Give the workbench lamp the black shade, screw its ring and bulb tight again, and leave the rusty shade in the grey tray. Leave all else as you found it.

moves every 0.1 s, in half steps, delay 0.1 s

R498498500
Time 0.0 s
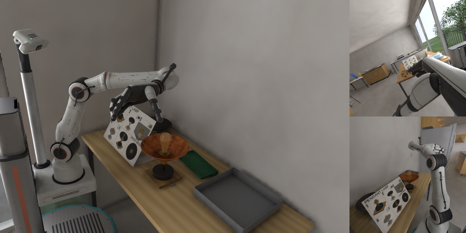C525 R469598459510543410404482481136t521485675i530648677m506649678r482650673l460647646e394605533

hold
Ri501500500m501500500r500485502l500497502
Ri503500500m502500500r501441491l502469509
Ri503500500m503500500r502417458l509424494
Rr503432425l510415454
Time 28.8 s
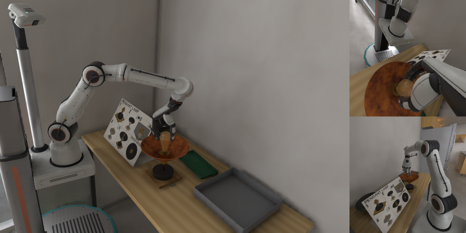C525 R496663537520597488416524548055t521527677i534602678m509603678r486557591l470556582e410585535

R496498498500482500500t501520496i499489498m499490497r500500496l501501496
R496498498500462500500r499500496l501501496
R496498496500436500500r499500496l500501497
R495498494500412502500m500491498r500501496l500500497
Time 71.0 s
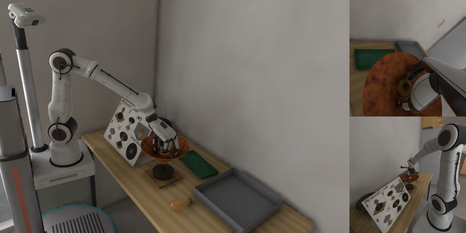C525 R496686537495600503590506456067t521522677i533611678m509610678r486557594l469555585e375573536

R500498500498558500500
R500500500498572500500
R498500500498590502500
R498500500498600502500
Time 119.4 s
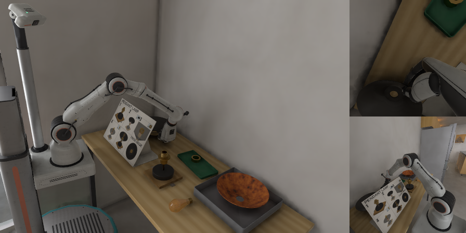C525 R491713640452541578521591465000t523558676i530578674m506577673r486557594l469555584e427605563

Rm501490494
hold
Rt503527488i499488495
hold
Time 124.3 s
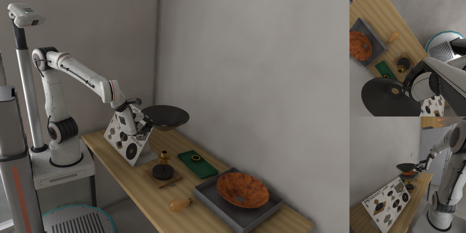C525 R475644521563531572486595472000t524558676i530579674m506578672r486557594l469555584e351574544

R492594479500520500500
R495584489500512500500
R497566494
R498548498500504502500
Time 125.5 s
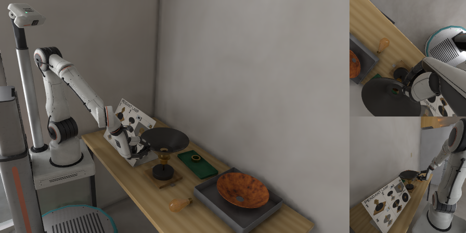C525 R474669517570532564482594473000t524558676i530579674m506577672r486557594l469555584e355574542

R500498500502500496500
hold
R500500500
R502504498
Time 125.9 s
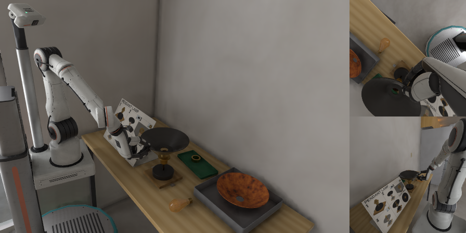C525 R474669517570531564483595472000t524558676i530579674m506577672r486557594l469555584e355574542

R504506498
R504506496
R502506498
R500506500
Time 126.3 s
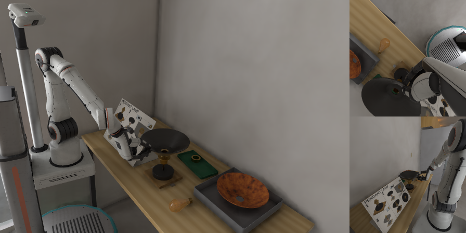C525 R475671517570531564483595473000t524558676i530579674m506577672r486557594l469555584e357573541

R498506500
R498508500
R500510500
R500514500
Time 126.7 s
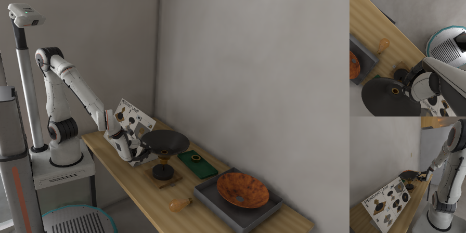C525 R475673517570531564483595472000t524558676i530579674m506577672r486557594l469555584e357573540

R500516500
R498516500
R498516500
R500516500
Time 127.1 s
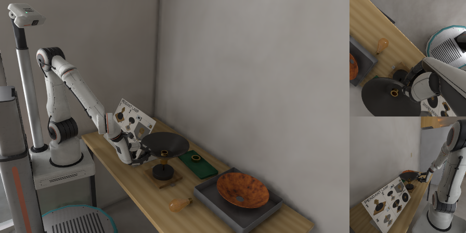C525 R475677517570531564483595473000t524558676i530579674m506577672r486557594l469555584e359573539

R500512500
hold
hold
hold
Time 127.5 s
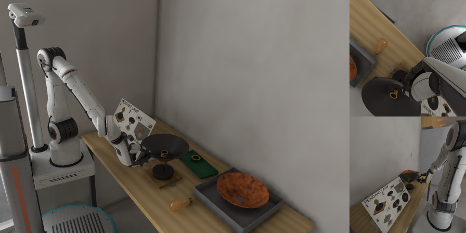C525 R475679516570531564483595473000t524558676i530579674m506577672r486557594l469555584e360573538

hold
R500498502
hold
R500498502
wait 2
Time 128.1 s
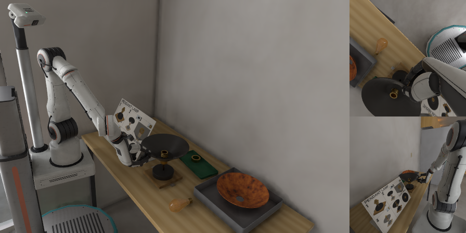C525 R475679517570531564483595472000t524558676i530579674m506577672r486557594l469555584e360573538

hold
R500500502500500500500t501514495i500493498m500494498
Rt501500500i500499500m500499500
R500498500t500499500i500501500m500501500
R500498500502498498500t500499500i500502500m500502500
Rt500499499i500502500m500503500
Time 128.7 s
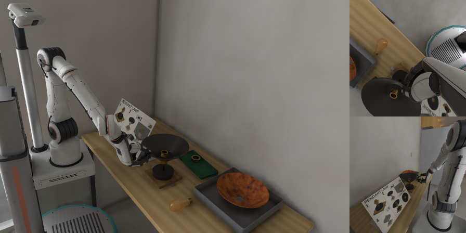C525 R475679517570532564482594472001t524556676i530580675m506577673r486557594l469555584e360573538

Rt500498499i500502500m500504500
R500500500500498500500t499486500i501513501m501512502
R498498498t498480501i502524502m501520504
R491488491t498477501i502526502m502524504
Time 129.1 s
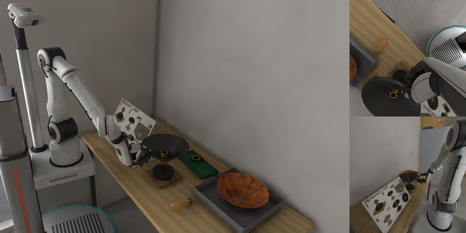C525 R475679517569531565483595472011t524552675i531585675m506584673r486557594l469555584e361573538

R482476482t498480501i502521502m502522503
R477468474t499487500i501510501
R477466472i501502501m501505501
R472454467498496502500t500497500i500497500m501499500
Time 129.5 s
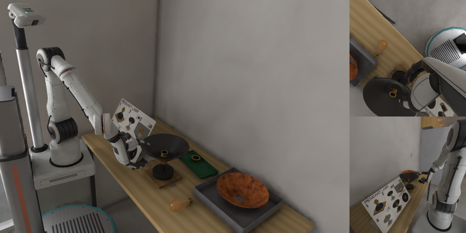C525 R471673512569531565483595472067t521525677i533614678m508613678r486557594l469555584e358573541

R472440465496492504500i500496500m500497500
R485420472491486509500m500498500
R502410486485478514500
R525416505481474514500
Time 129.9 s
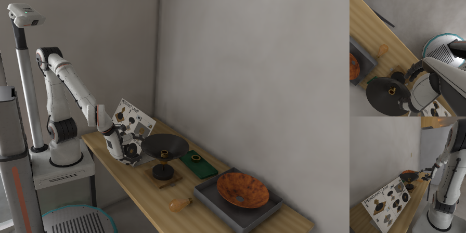C525 R466659506563538568480592466067t521522677i533611678m509610678r486557594l469555584e356574543

R543432525481472514500
R557444542481470514500
R566452551479470512500
R573464560479472510500
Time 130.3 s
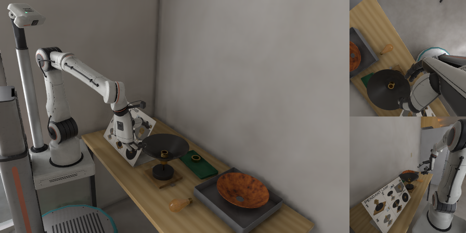C525 R473647511546553571479584451066t521522677i533610678m509610678r486557594l469555584e359573539

R578472566479472510500
R581480571479472508500
R583488573479472506500
R583496577478472504500
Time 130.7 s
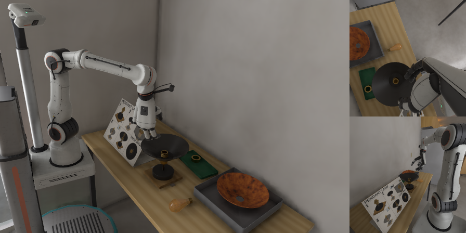C525 R488641524525569568484572432066t521522677i533610678m509610678r486557594l469555584e373573533

R586502581476474505500
R581512579478474502500
R581518579478474500500
R579526578478474499500
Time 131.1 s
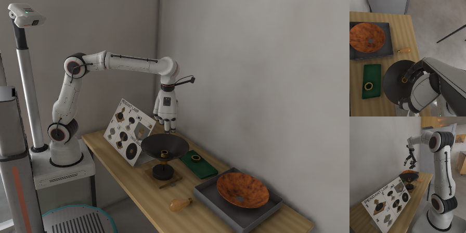C525 R507643543506583555498555417066t521522677i533610678m509610678r486557594l469555584e399580536

R575534576478474499500
R573544574477474497500
R568550571477474495500
R564558567479474494500
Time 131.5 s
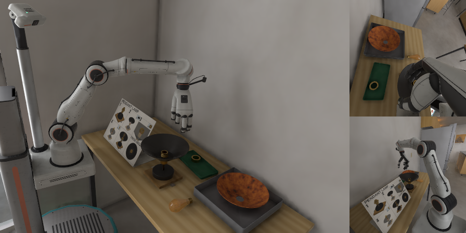C525 R523651558496592539515539409066t521522677i533610678m509610678r486557594l469555584e416590546

R562566565479474494500
R555574558479474492500
R548582555477474491500
R541588546479476488500
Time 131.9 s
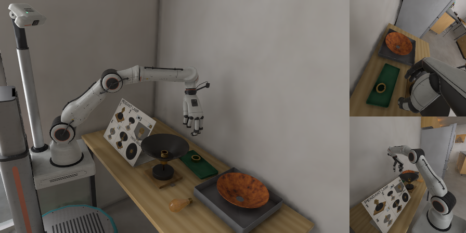C525 R536667571492598521534522409066t521522677i533610678m509610678r486557594l469555584e427601556

R535594540481476488500
R526598533483478488500
R519602526485482490500
R514598517491488491500
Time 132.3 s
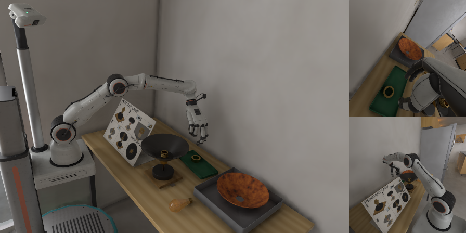C525 R543688579496600505551506414066t521522677i533610678m509610678r486557594l469555584e430608563

R509596511495490494500
R504578504497494494500
R500560500
R498530498500500498500
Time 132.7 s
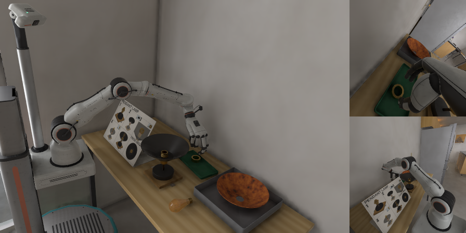C525 R546707581499600500556500417066t521522677i533610678m509610678r486557594l469555584e432613566

R498508498
hold
hold
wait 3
R498498496
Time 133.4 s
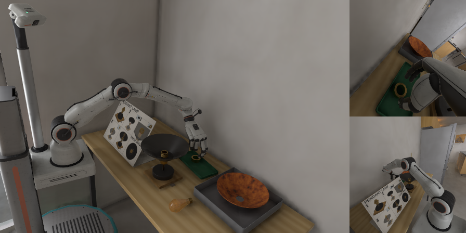C525 R545709581500600500556500417066t521522677i533610678m509610678r486557594l469555584e433613566

hold
hold
hold
R500514500
R502532500
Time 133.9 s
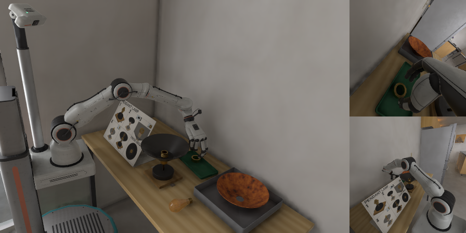C525 R545709580500600500556500417066t521522677i533610678m509610678r486557594l469555584e433613566

R502536500
R500528500
R498522500
R498522498
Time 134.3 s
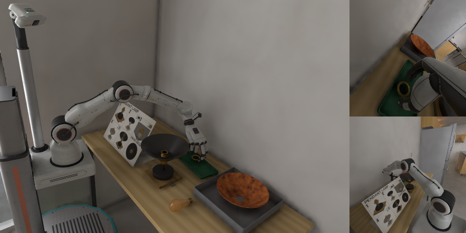C525 R546717581500600500556500417066t521522677i533610678m509610678r486557594l469555584e435617566

R498514498
hold
hold
hold
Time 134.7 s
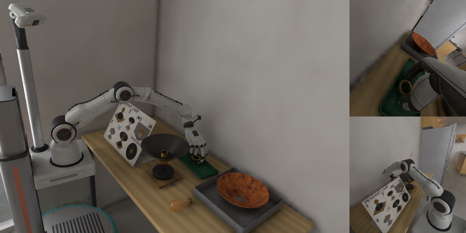C525 R546720581500600500556500417066t521522677i533610678m509610678r486557594l469555584e435617567

Rt500503500i500497500m500497500
Rt500505500i500495500m500495500
Ri500495500m500495500
Rt500504500i500495500m500495500
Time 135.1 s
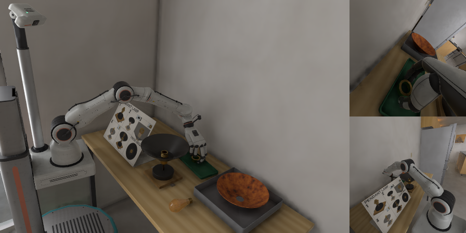C525 R546719581500600500556500417058t522526677i533606678m509606678r486557594l469555584e435617567

Rt500504500i500495500m500495500
Rt500504500i500495500m500495500
Rt500499500i500494500m501500500
Rt500508499i500496499m500497499r500500499l501500499
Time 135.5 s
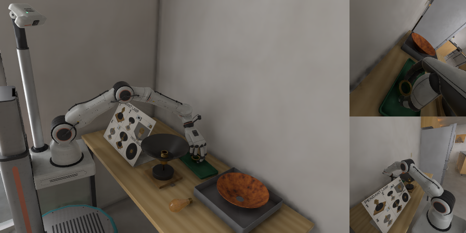C525 R546719580500600500556500417052t522528677i533601678m509602678r486557594l469555584e435617567

Rt501519496i499493498m500492497r500500496l501501496
Rt502527494i499490497m499489496
R498496498i499489497r500500496l501501496
R500482498t502525494i499487497m500487496r500500496l501501497
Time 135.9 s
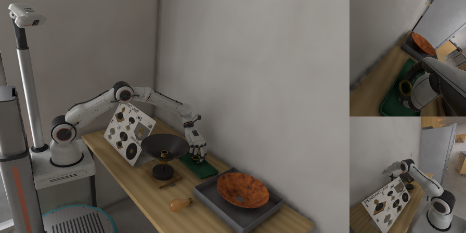C525 R546720580500600500556500417049t522531676i534601678m509601677r486557589l470557580e435617567

R500468500m500487497r500500496l501501497
R498456500r500501496l500501497
R496448498500496500500r500501496l500501497
R496428496500490500500
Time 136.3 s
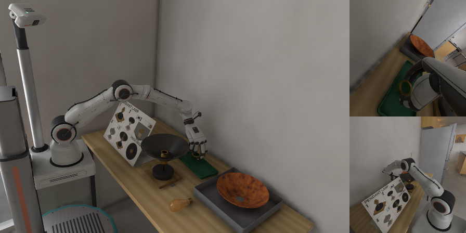C525 R546713581500600500556500417049t522531676i534601678m509601678r486558585l470558577e434615566

R493412493500484500500r499501496l500501497
R489406489500476500500
R484408486500468502500
R482414484500464502500r500502498l500500499
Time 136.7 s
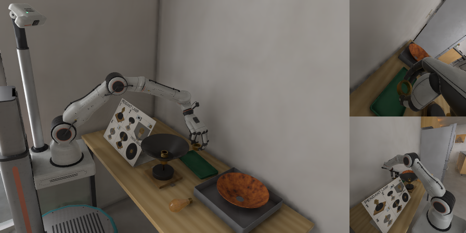C525 R544692578500600500571500429049t522531676i534601678m509601678r486559581l469559573e424601560

R478422482500462500500
R475430479502462500500
R471430475502464500500
R469434473502464500500
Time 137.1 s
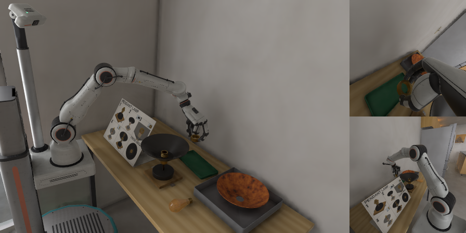C525 R540678575500600500586500449049t522531676i534601678m509601678r486560580l469559573e415591554

R465440472500464500500
R462448468500464500500
R460452464502464502500
R458458463502464502500
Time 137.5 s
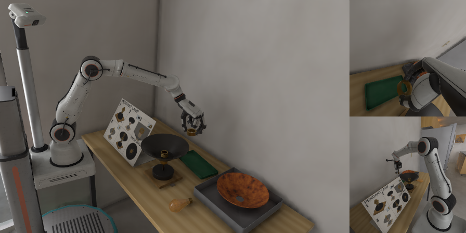C525 R531665567500600499598500479049t522531676i534601678m509601678r486560580l469559573e399580544

R455462461502464500500
R453468461502464500500
R453474459502464502500
R453482459502464502500
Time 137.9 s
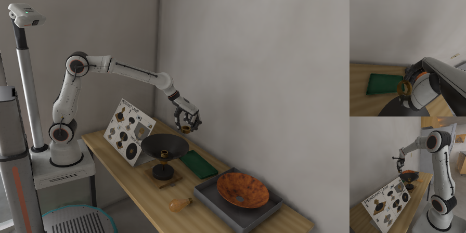C525 R521658559501600499600499507049t522531676i534601678m509601678r486560580l469559573e387576538

R451488457502464504500
R449494457500462504500
R451498459502462502500
R453506461502464502500
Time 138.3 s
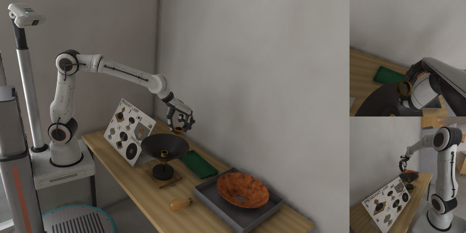C525 R511657550501600499593499536049t522531676i534601678m509601678r486560580l469559573e379574535

R456510463502464502500
R458518465502464504500
R460524466500464504500
R462534468500464504500
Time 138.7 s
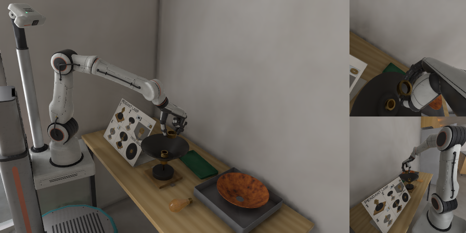C525 R502660542501600499580499560049t522531676i534601678m509601678r486560580l469559573e378574533

R465542472502466504500
R473552479502474504500
R485554488500484504500
R491546495
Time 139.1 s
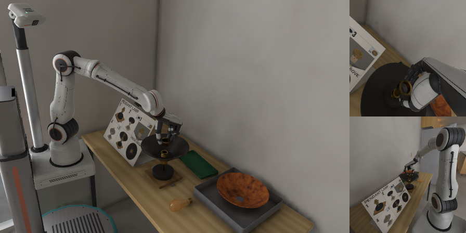C525 R496670537501600500567499575049t522531676i534601678m509601678r486560579l469559573e382575531

R496536498
R498528500
R498524500
R498514500
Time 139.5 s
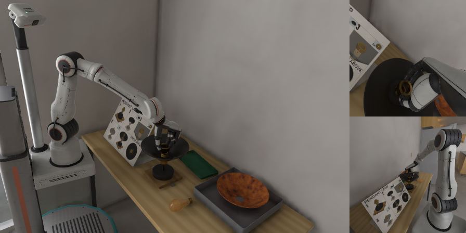C525 R496677537500600500566500575049t522531676i534601678m509601678r486560580l469559573e384575531

hold
R498498500
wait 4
R498500502
hold
